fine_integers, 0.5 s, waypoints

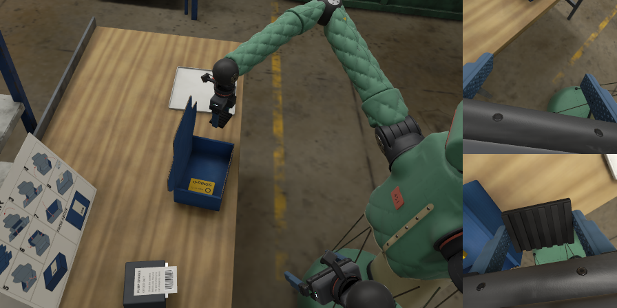R 639 -491 977, 0 -1 -100, -62 -78 1, 76. L 561 173 1125, 17 -72 -68, -96 -28 5, 110. Base. Camera 917 520 2019, -21 -61 -76, -97 21 10
63918,-49108,97731,29560,-10360,91,7634,56147,17268,112505,20028,-14625,8300,11000,0,0,0

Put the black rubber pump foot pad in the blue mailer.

71124,-34551,97757,30795,-6049,22,7368,56180,17514,112409,20022,-14618,8307,11000,0,3,0
